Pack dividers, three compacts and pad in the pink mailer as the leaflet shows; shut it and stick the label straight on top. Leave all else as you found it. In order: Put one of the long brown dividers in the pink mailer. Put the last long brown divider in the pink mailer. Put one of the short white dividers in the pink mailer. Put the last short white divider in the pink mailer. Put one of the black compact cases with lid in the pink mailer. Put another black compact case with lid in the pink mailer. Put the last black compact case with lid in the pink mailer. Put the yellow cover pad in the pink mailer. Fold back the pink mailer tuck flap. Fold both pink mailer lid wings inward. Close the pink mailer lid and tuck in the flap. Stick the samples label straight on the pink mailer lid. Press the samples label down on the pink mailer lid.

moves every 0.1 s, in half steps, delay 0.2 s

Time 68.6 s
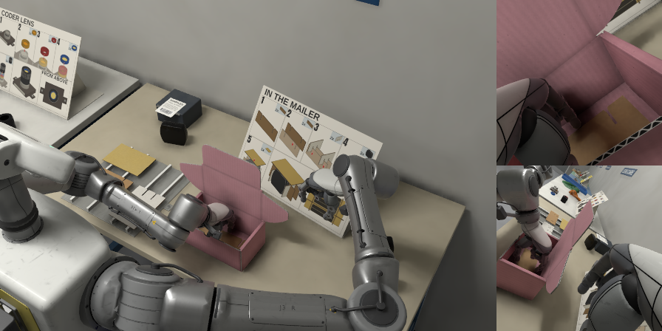C543 R541760486487598512430482569037t513514634i516587635m507547580r489543571e551716380 L480810504501600501445502417035t513483633i516412636m507453580r489457571e383759518

Lt500501500
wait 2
Lt500502500
Li501497499
hold
Lt499503501
Li500501500
hold
Lt499504500
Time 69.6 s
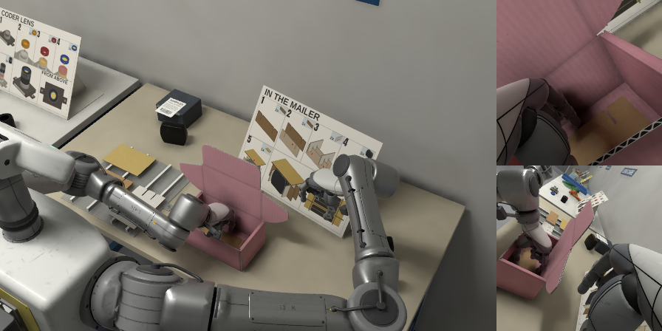C543 R541760486487598512430482569037t513514634i516587635m507547580r489543571e551716380 L480810504501600501445501416036t513484634i517410635m507453580r489457571e383759518

hold
Lt499505500
hold
hold
Lt499505500
hold
hold
Lt499506500
hold
hold
hold
hold
Li499500500
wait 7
L496502498t499504500e504496502
L496500498
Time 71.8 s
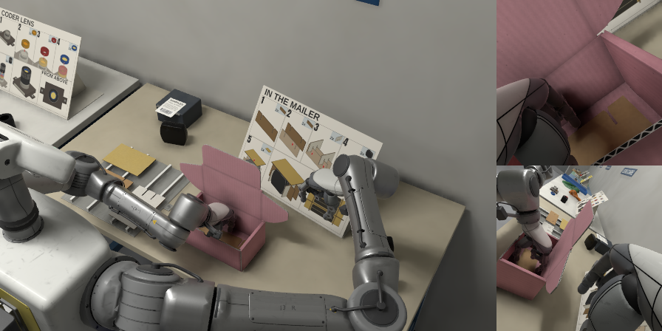C543 R541760486487598512430482569037t513514634i516587635m507547580r489543571e551716380 L480810505501600501445501416038t513486633i516411635m507453580r489457571e383759518

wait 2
Lt500501500
Lt500500501
hold
Lt500499500
Lt500499500
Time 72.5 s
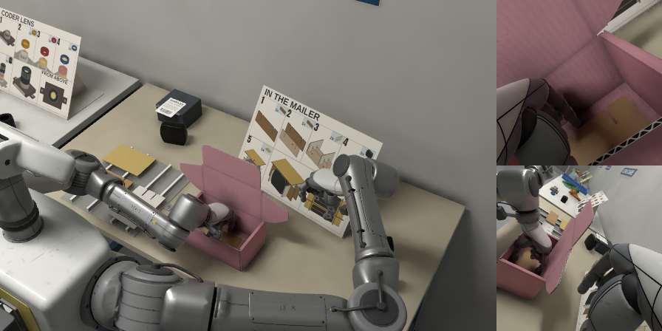C543 R541760486487598512430482569037t513514634i516587635m507547580r489543571e551716380 L480810504501600501445501416040t512488634i516411635m507453580r489457571e383758519

hold
Lt500499500
Lt500498500
hold
hold
hold
Lt500498500
Lt500497500
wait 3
Lt501497499
Lt501496499
hold
hold
L498498501i501500500
hold
L498496501t500501501
